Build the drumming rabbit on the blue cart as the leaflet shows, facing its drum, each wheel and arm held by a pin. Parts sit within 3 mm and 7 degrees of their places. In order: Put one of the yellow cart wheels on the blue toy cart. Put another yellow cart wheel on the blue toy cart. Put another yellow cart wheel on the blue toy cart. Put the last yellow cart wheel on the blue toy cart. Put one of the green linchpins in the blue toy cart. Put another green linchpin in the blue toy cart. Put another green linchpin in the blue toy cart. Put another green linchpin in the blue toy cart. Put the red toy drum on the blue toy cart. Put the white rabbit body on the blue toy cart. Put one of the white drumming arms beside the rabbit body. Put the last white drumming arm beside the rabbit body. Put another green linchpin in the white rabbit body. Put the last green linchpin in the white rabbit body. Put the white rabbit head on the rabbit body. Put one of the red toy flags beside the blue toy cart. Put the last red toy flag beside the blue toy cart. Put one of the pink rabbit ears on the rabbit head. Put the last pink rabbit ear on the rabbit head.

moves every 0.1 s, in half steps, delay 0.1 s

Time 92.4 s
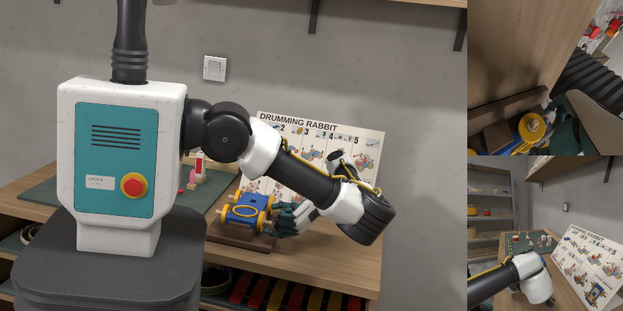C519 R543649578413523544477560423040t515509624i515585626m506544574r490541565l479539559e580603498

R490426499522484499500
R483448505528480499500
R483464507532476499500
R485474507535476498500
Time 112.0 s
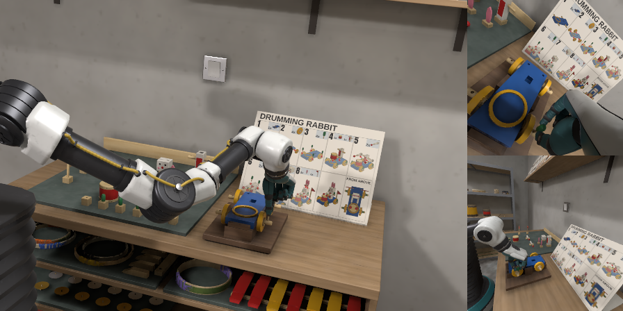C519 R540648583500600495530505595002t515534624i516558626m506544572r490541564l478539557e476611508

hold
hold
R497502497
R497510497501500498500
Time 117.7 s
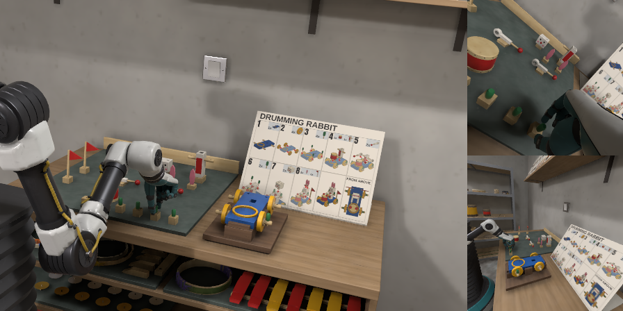C519 R461661599501600505529495596011t515529624i515565626m507544575r490541566l479539560e426649509

R498498499
R499498502
hold
hold
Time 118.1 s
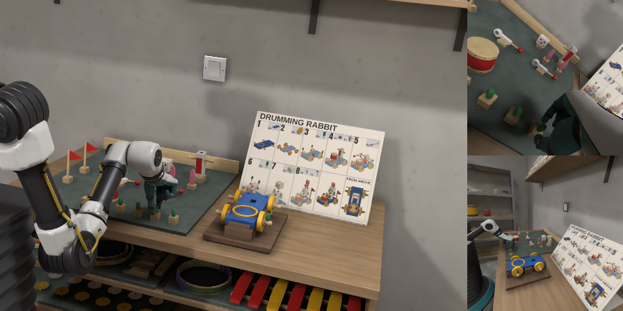C519 R462661599501600505529495596011t515529624i515565626m507544575r490541566l479539560e426649509

hold
Rt500505500i500494500
R497496501
Rt500505500i501494500
Rt500504500i501494500
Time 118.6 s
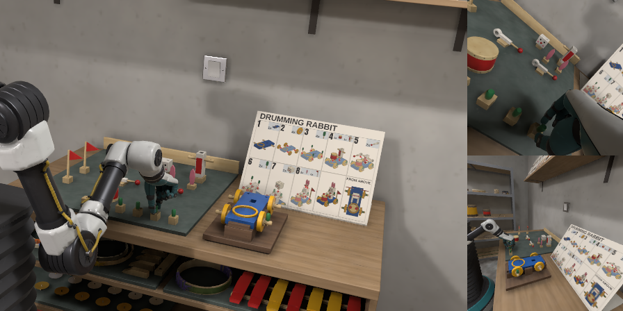C519 R462661600501600505529495596004t515533624i515560626m507544575r490541566l479539560e426649509

Rt500504500i501494500
Rt500501499i500497499
Rt500502499m500499498r500500499l500500499
Rr500500498
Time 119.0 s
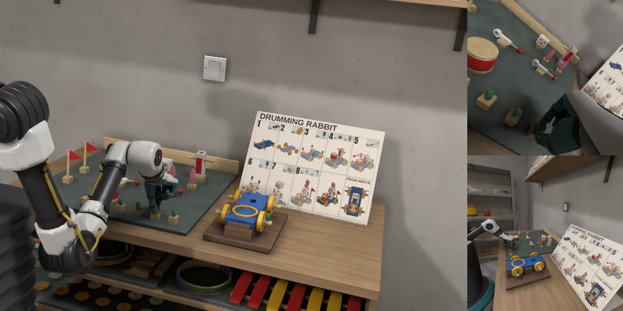C519 R462661600501600505529495596002t515533625i516558626m507544574r490541566l479539560e426649509

Rm500500498l500501498
Rm500500498
hold
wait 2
R498478499
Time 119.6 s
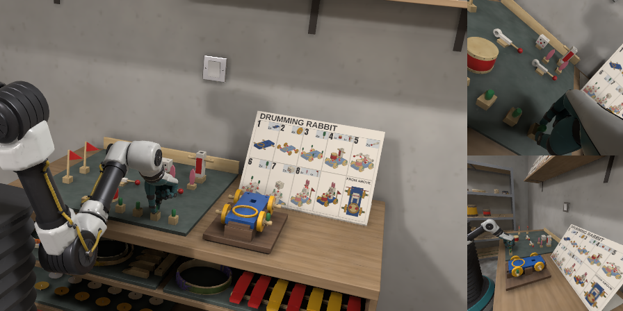C519 R462661600501600505529495596002t515533624i516558626m507543571r490541564l479540558e426649509

R500458500
R506440502
R514440507
R545452518497500501500
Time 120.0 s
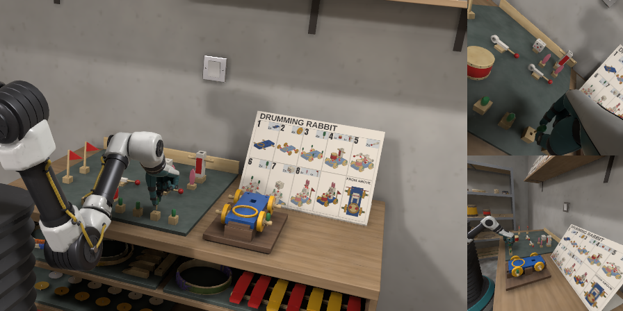C519 R463652600502600505529495596002t515533624i516558626m507543571r490541564l479540558e430647513

R574468531
R595478538495500502500
R600482540
R598482539496500501500
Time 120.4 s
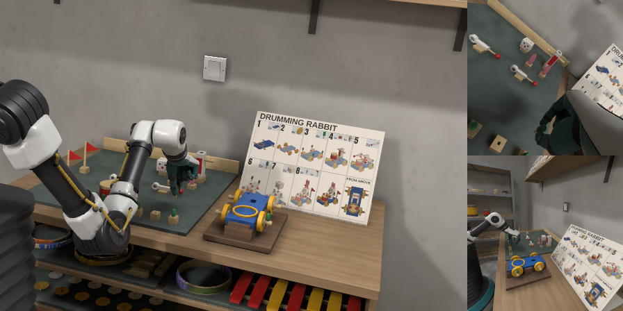C519 R480647607500600502529498596002t515533624i516558626m507543571r490541564l479540558e445638520

R600482540496500501500
R598482539
R599482538497500501500
R595484536
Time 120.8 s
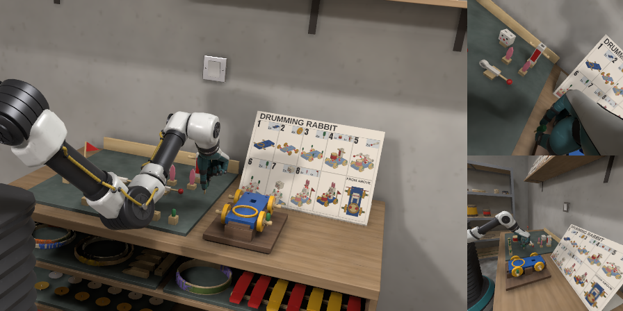C519 R500645615498600499529502596002t515533624i516558626m507543571r490541564l479540558e455626530

R591486537498500499500
R570500529498500499500
R546512521
R520516509499500497500
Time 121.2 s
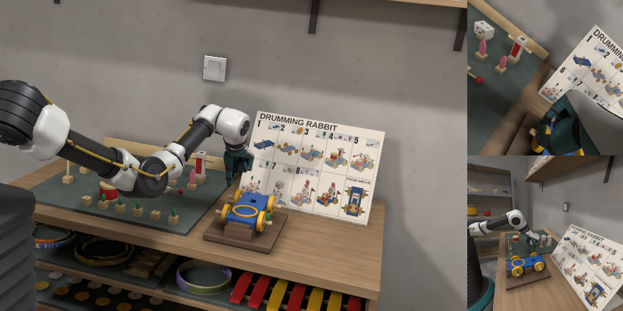C519 R515645621497600497529504596002t515533624i516558626m507543571r490541564l479540558e459613541

R506506502
hold
hold
hold
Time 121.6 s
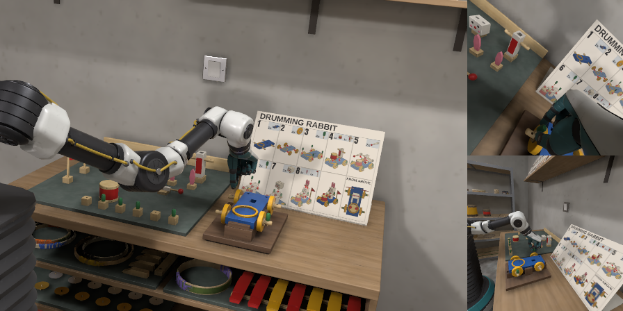C519 R516646621498600497529504596002t515533624i516558626m507543571r490541564l479540558e459612542

hold
R494500498501500498500
R494502498499500496500
R494504498
R498502499
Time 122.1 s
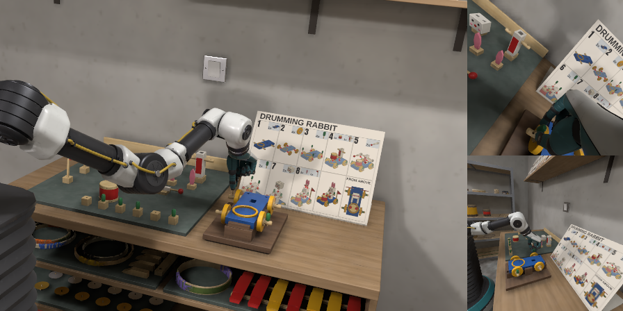C519 R516647621500600497529503596002t515533624i516558626m507543571r490541564l479540558e458613541

R498504499
R498504499
R498502499
hold
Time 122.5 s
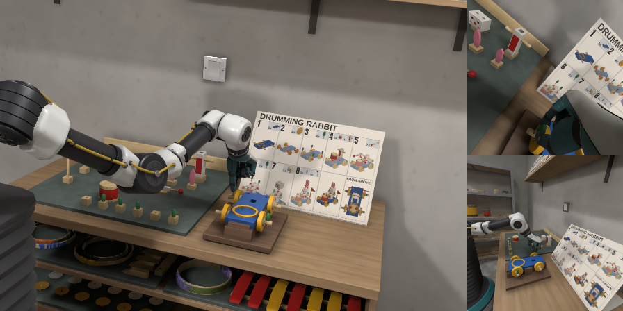C519 R516648621500600496529504596002t515533624i516558626m507543571r490541564l479540558e458613542

hold
hold
hold
hold
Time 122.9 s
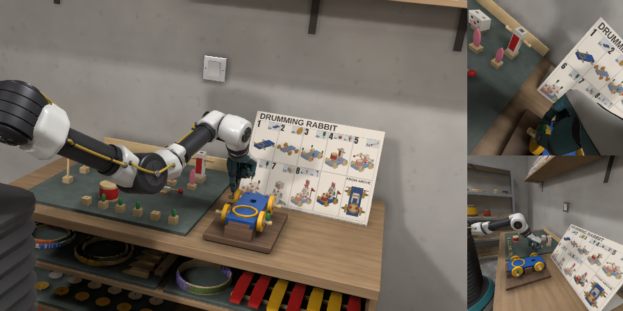C519 R516648621500600497529503596002t515533624i516558626m507543571r490541564l479540558e458613542

R497494497
hold
hold
R497496497
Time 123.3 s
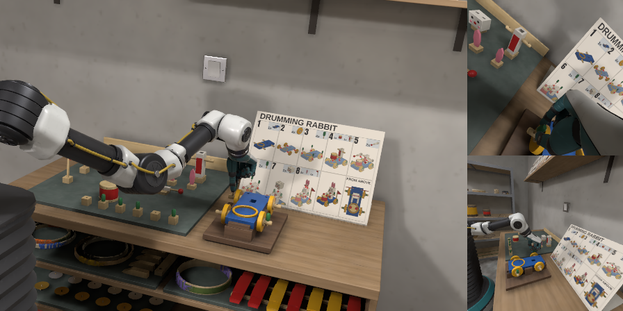C519 R516648621500600497529503596002t515533624i516558626m507543571r490541564l479540558e458613541

hold
hold
R496488499
R496480499
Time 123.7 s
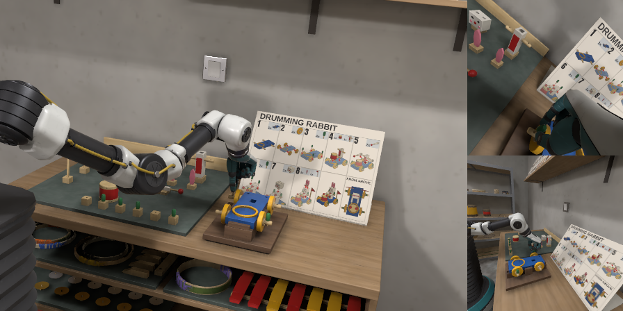C519 R516648621500600497529503596002t515533624i516558626m507543571r490541564l479540558e458613541

R497480497
hold
hold
R498496499
hold
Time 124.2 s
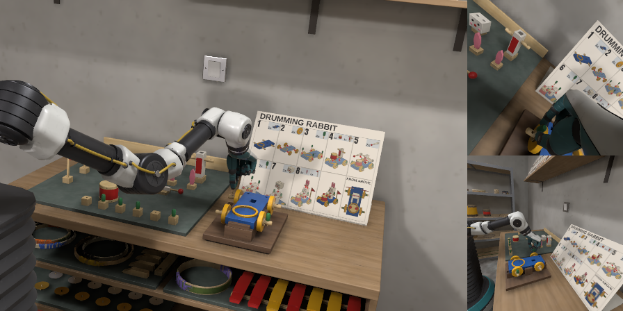C519 R516646621500600497529503596002t515533624i516558626m507543571r490541564l479540558e458613541

hold
R496500499
R496504501501502498500
R497506501
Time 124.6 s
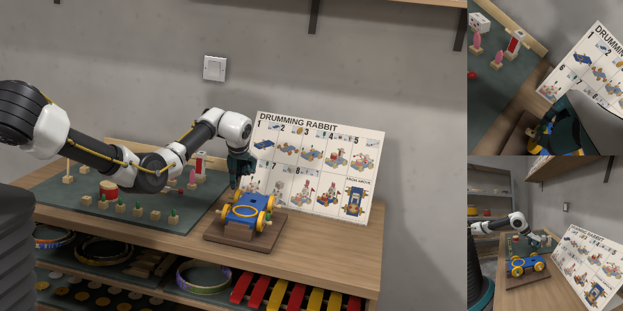C519 R516647621500600497529503596002t515533624i516558626m507543571r490541564l479540558e458613541

R498504499
R498502499
R498502499
hold
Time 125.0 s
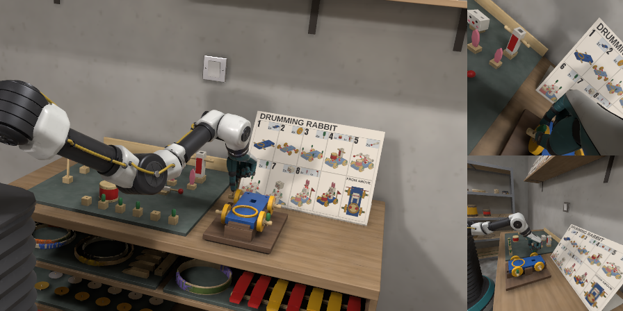C519 R516648622500600497530503595002t515533624i516558626m507543571r490541564l479540558e458613542

hold
R496496499
hold
hold
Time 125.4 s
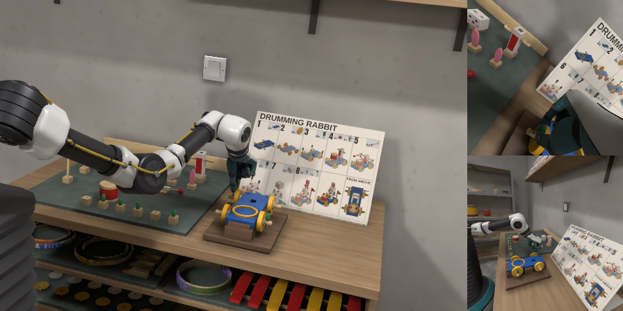C519 R516648622500600497530503595002t515533624i516558626m507543571r490541564l479540558e458613542

hold
R497504497
R495510496501500498500
R493516495501500496500
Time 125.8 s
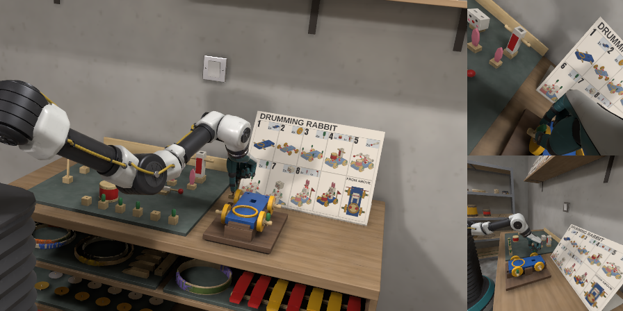C519 R516650621501600497530503595002t515533624i516558626m507543571r490541564l479540558e457614541

R493514495503500497500
hold
R499500497
hold
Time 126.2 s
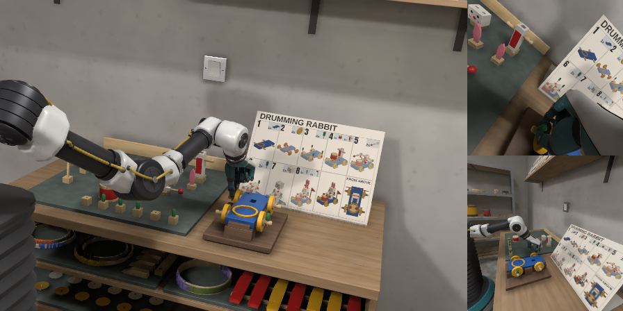C519 R516652621502600498530501596002t515533624i516558626m507543571r490541564l479540558e457616540

hold
hold
Rt501502500i500499500r500500499
Rt500501500
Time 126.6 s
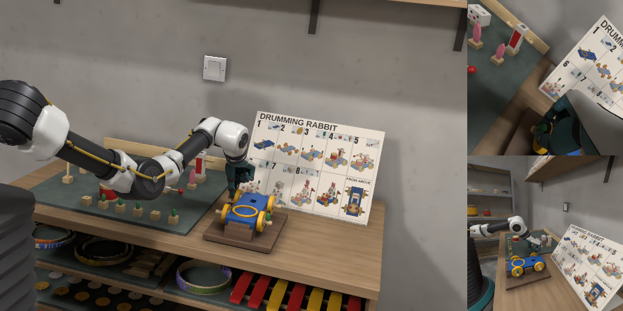C519 R516652621502600498530501596002t515533624i516558626m507543571r490541564l479540558e457616540

Rt500499500i500501500r500500501
Rt500497500i500503500r500500501
Rt500496500i500504500
hold
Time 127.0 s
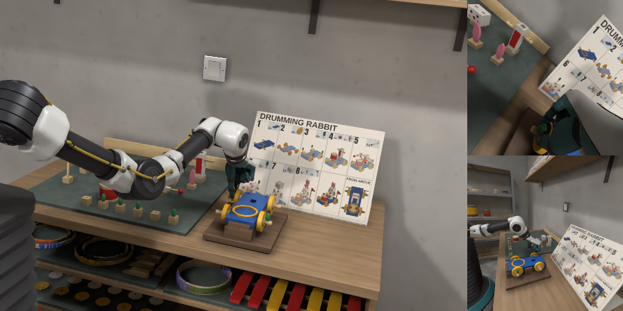C519 R516652621502600498530501596006t515531625i516560626m507543571r490541564l479540557e457616540

Rt500499500i499504500m500500501l500500501
Ri499502500m500500502r500500501
hold
Rm500500502r500500501l500499501
hold
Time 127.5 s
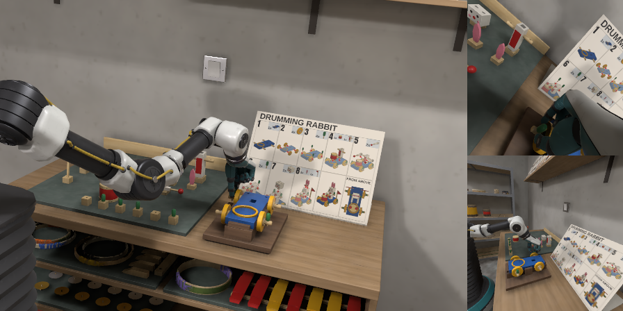C519 R516652621502600498530501596008t515530625i515563626m507543574r490540565l478539559e457616540

R496492494r500500501
R494490492
R495490490
R496492492
hold
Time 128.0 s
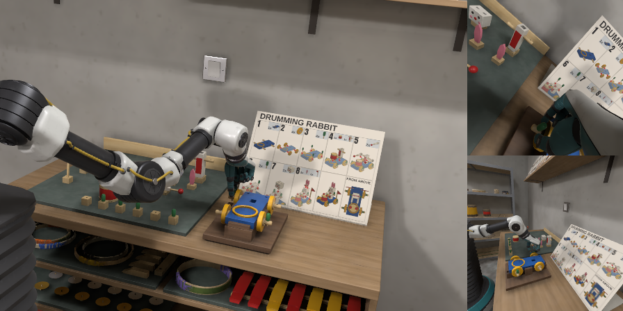C519 R515651620502600498530501595008t515530625i515563626m507543574r490540566l478539559e457617538

hold
hold
R497496497
hold
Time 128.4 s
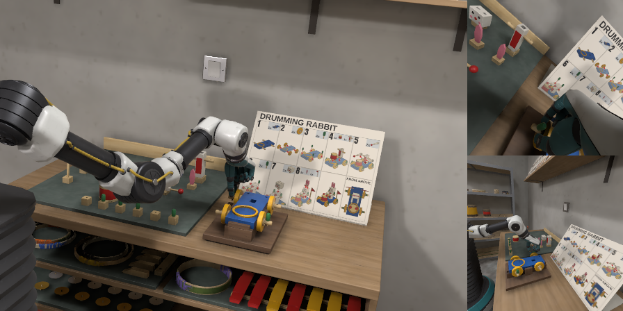C519 R515651620502600498530501596008t515530625i515563626m507543574r490540566l478539559e457617538

hold
hold
hold
R497494497
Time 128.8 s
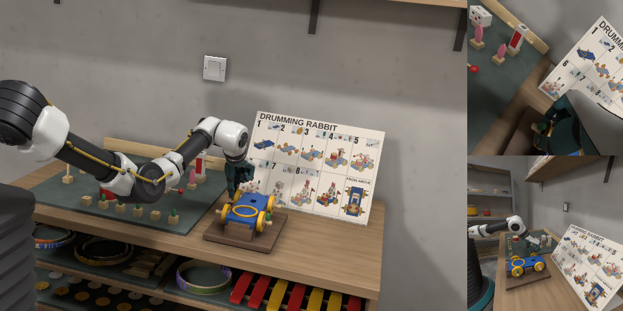C519 R515651619502600498530501596008t515530625i515563626m507543574r490540566l478539559e457618538

hold
hold
hold
hold
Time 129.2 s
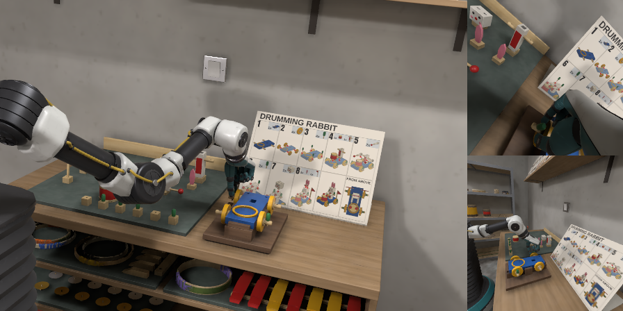C519 R515651619502600498530501596008t515530625i515563626m507543574r490540566l478539559e457618538

R496494499
R498476499t500499500i500502500
R494454498
R477434487501500498500
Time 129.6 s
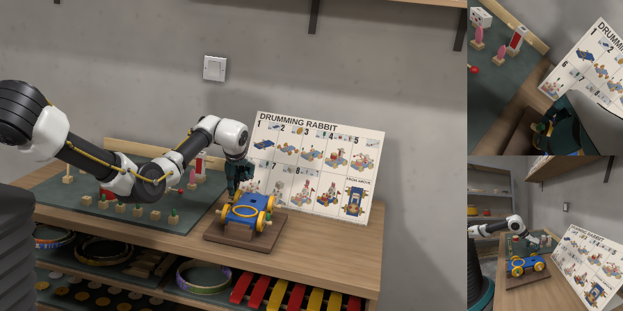C519 R515647619502600498530501596010t515529625i515564626m507544574r490540566l478539559e458617538

R453434472503500499500
R428464457
R411498445504498501500
R403524440504498501500
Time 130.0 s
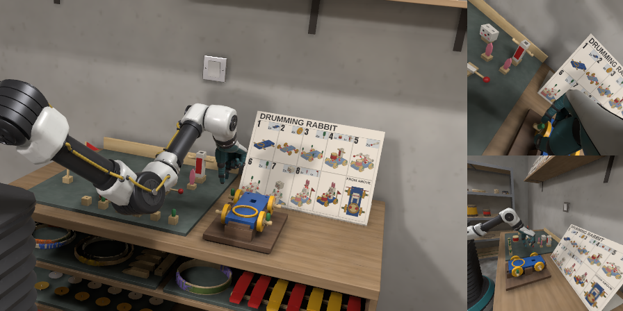C519 R503640612503600500529499596010t515529625i515565626m507544574r490540566l478539559e457625528

R401530439504498501500
R398534440504498501500
R401536444506498502500
R412550449
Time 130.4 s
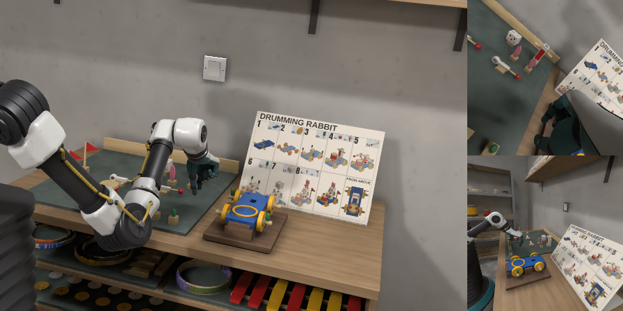C519 R485647601503600504528495596010t515529625i515565626m507544574r490540566l478539559e452637510

R428562457504500501500
R454564473
R477556487
R492534497
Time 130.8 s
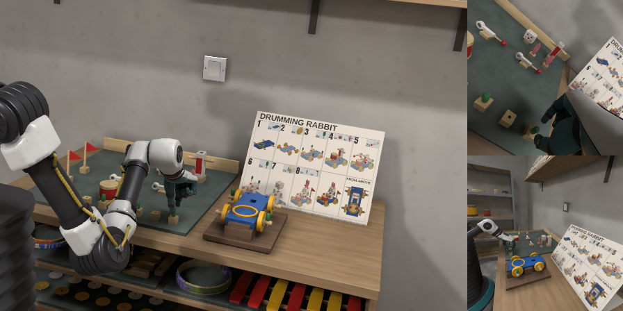C519 R475659595503600506529494596010t515529625i515565626m507544574r490540566l478539559e443644500

hold
hold
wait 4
R499498502
hold
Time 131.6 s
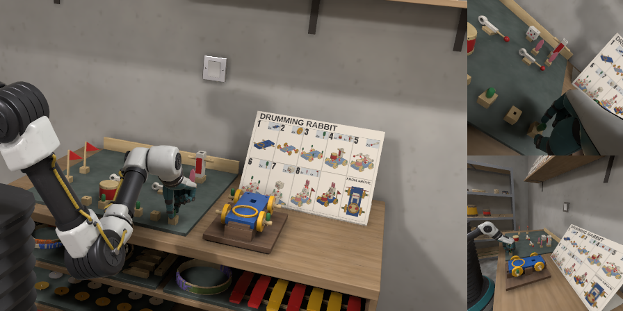C519 R475661595502600505528494596010t515529625i515565626m507544574r490540566l478539559e443644500

hold
hold
R497496501499498502500t500506500i500494500
hold
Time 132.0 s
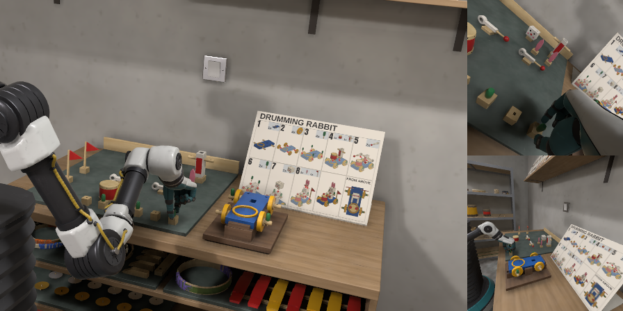C519 R475661595502600505528494596009t515530625i515564626m507544574r490540566l478539559e443644500

Rt500506500i501493500
R500498500t500506500i501493500
Rt500503500
Rt500503499i500496499m500500499r500500499
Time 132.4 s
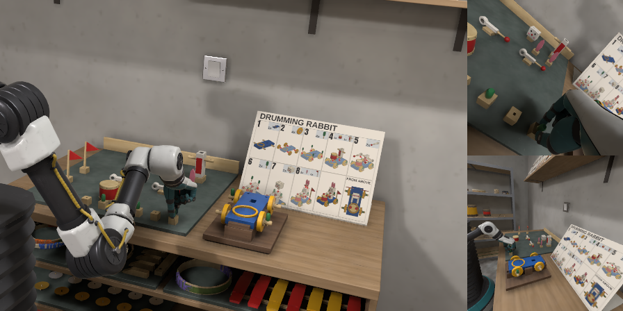C519 R475661596501600505528495596001t515535625i516558627m507544574r490540566l478539559e443644500

Rm500500498r500500498l501500499
hold
Ri501498499m500500498l501501498
hold
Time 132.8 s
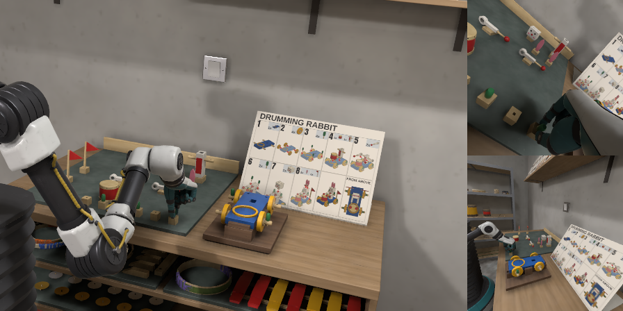C519 R475661596501600505528495596001t515534625i516558626m507544572r490540564l479539558e443644500

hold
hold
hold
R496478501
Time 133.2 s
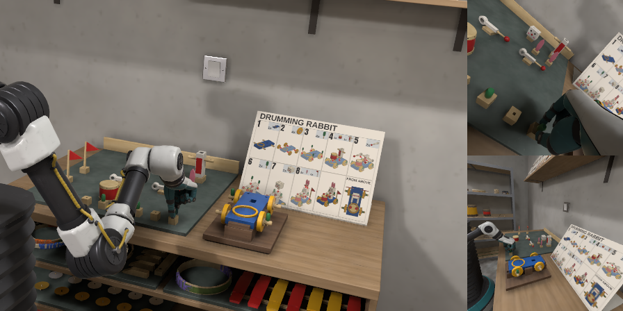C519 R475661596501600505528495596001t515534625i516558626m507544572r490540564l479540557e443644500

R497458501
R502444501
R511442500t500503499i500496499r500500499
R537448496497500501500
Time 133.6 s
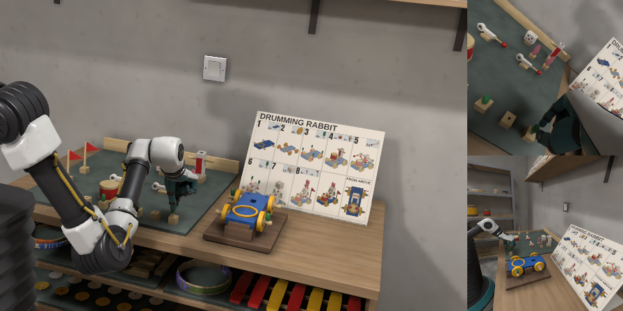C519 R476652596502600505528495596000t515537624i517555625m507544571r490540564l479540557e447641502

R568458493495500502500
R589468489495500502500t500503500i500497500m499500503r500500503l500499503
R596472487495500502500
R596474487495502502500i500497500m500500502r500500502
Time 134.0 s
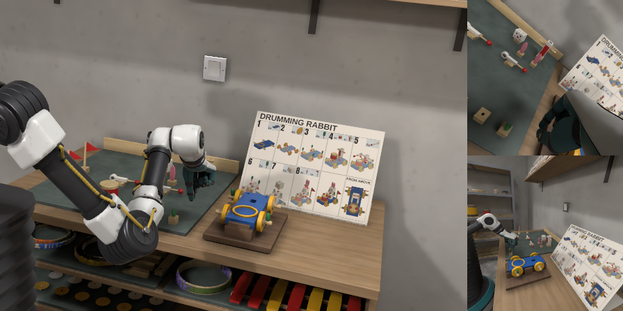C519 R494646594500600501528499596000t515539624i516553626m506543574r490540566l479539560e463630500

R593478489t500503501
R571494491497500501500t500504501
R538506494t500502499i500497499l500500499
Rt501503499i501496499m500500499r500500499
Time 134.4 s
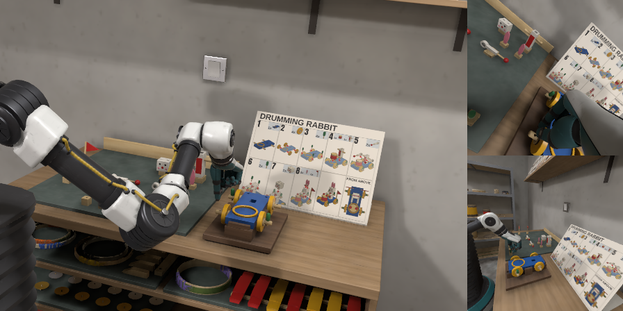C519 R506645592498600499528501596000t515540625i516553626m506543574r490540566l479539560e470623500

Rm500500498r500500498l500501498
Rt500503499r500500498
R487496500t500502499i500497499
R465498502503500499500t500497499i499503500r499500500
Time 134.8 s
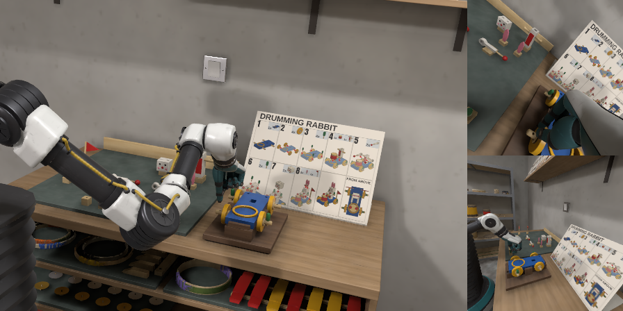C519 R506645592499600499528501596000t515540625i517552626m506544572r490540564l478540558e470623500

R437500505t500491500i498513501m500500502r500500502l500500501
R414508508505500498500t500490500i498516501
R404516508505500498500i499510499
R401526509505500498500t500496500i500503499
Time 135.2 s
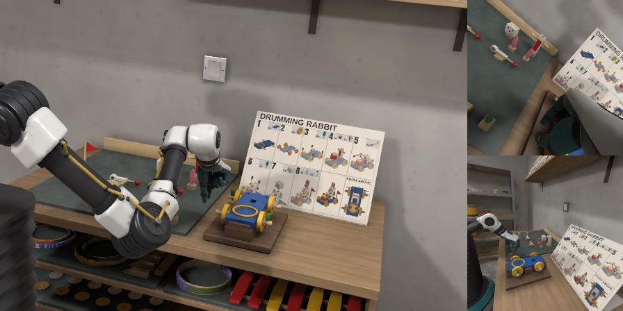C519 R492647594500600502528498596009t515530625i515565626m507544574r490540566l478540559e463630499

R409536510503500497500l501499501
R421546508503500497500
R441550504
R468548501
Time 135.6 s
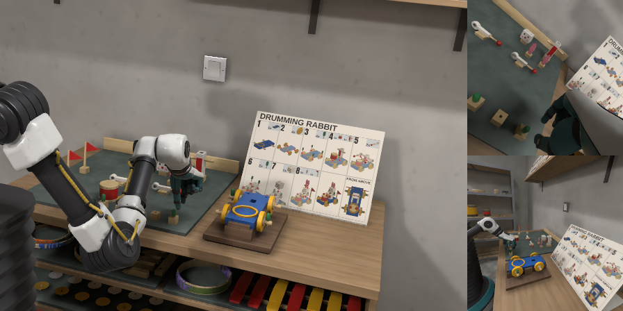C519 R476656595502600505528495596010t515529625i515564625m507544574r490540566l479539560e446642501

R489536500
hold
R498504499
hold
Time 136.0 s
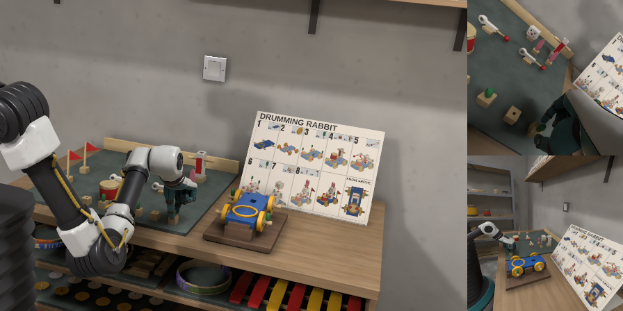C519 R475661596502600505528495596010t515529625i515564625m507544574r490540566l479539560e443644500

hold
R496494501t500505500i500495500
R496492501502500501500t500506500
Ri500495500
Rt500505500i501495500
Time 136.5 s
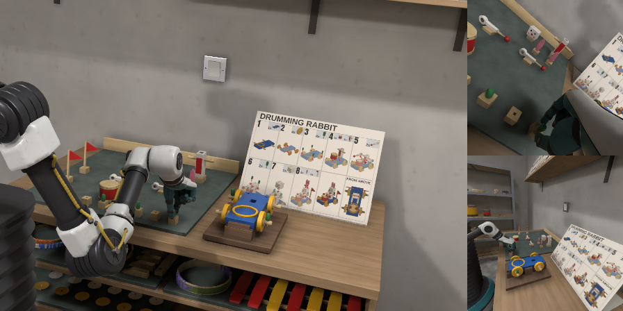C519 R475661596502600505528494596003t515533625i515560626m507544574r490540566l479539560e443644500

Rt500505500i501495500
Rt500502499i500497499
Rm500500499r500500499l500500499
Rm500500498r500500498l500501498
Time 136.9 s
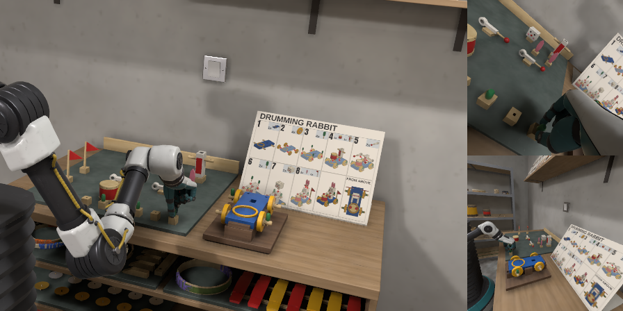C519 R475661596501600506528494596001t515534625i516558626m507544574r490540566l479539560e443644500

Ri500499499
Rm500500498r500500498
hold
hold
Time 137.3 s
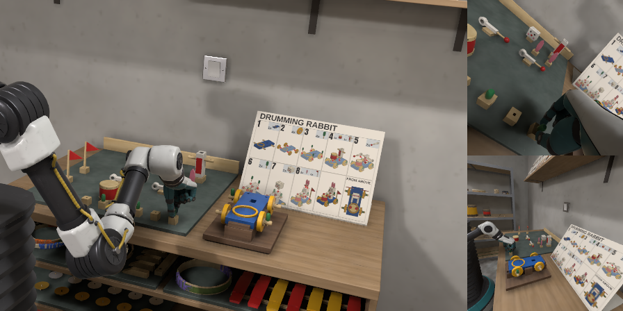C519 R475661596501600505528494596002t515534624i516559625m507544572r490540564l479540558e443644500

hold
R497478501
R497460501
R502444501
R511442500
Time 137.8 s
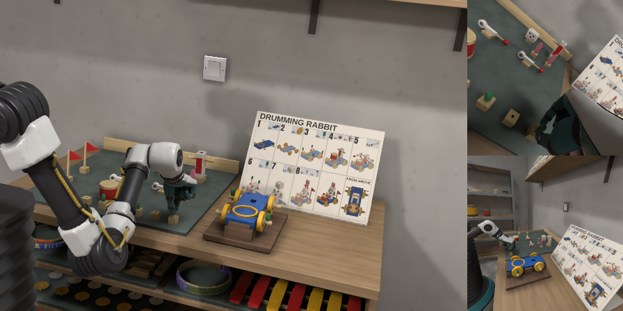C519 R475656596502600506528494596002t515534624i516559625m507544572r490540564l479540558e445642502

R537448496497500501500
R567458492
R589468489497502503500
R598472488497502503500
